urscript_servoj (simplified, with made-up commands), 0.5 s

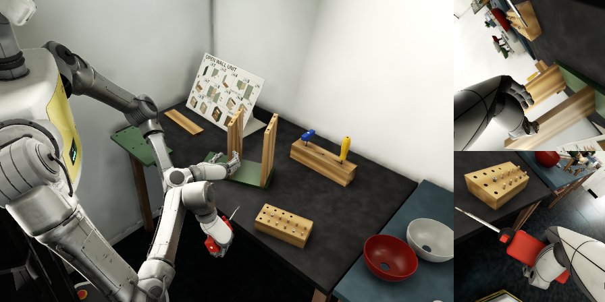R joints 22 22 -60 107 11 -102 109, 472 -87 776, -22 22 -95, 69 -66 -31, 0, tips 17 40 129, 24 58 132, 6 49 131, -11 57 130. L joints 36 32 -89 92 -47 -97 26, 589 188 910, 59 81 0, -81 59 0, 36, tips 14 -25 134, 25 -76 135, 6 -77 135, -12 -77 131. Torso joints 821. Base. Camera 313 -802 1736, 21 76 -61, 96 -26 0
right: servoj([0.3781, 0.3893, -1.0473, 1.8616, 0.2005, -1.7888, 1.9080])
right: rq_move(255)
right: set_thumb([0.017, 0.040, 0.129])
right: set_index([0.024, 0.058, 0.132])
right: set_middle([0.006, 0.049, 0.131])
right: set_ring([-0.011, 0.057, 0.130])
left: servoj([0.6203, 0.5542, -1.5459, 1.6051, -0.8246, -1.6893, 0.4624])
left: rq_move(167)
left: set_thumb([0.014, -0.025, 0.134])
left: set_index([0.025, -0.076, 0.135])
left: set_middle([0.006, -0.077, 0.135])
left: set_ring([-0.012, -0.077, 0.131])
set_torso([0.821])
set_base([0.000, 0.000, 0.0000])

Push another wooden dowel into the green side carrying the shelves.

right: servoj([0.3777, 0.3902, -1.0471, 1.8647, 0.1989, -1.7895, 1.9085])
right: set_thumb([0.017, 0.062, 0.122])
right: set_index([0.022, 0.046, 0.128])
right: set_middle([0.006, 0.048, 0.130])
right: set_ring([-0.012, 0.055, 0.129])
left: rq_move(87)
left: set_thumb([0.009, 0.008, 0.134])
left: set_index([0.018, -0.111, 0.135])
left: set_middle([0.006, -0.047, 0.085])
left: set_ring([-0.011, -0.041, 0.080])
